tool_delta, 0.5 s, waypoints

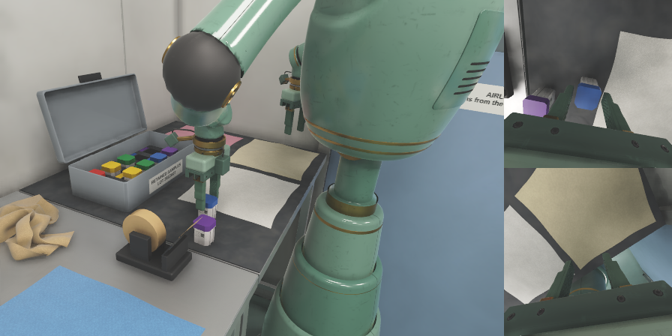R 158 324 1006, 0 100 0, 72 0 69, 49. L -67 406 687, 0 100 0, 42 0 91, 48. Base. Camera 455, 4 42 91, 100 -9 0

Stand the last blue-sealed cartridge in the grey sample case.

R500500500500500500500 L500500500500500499483 B500500500
